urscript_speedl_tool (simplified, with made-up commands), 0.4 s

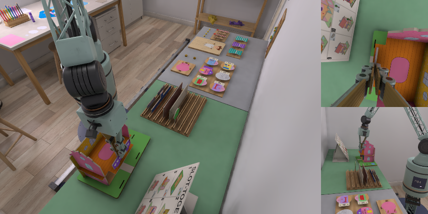R -145 640 359, 12 99 -5, -91 14 38, 3. Base. Camera 790, 1 73 68, 100 -2 0

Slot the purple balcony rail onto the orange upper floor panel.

speedl(in_tool([0.000, 0.004, 0.016, 0.00, 0.00, 0.00]), a=5)
rq_move(255)
set_base([0.000, 0.000, 0.000])
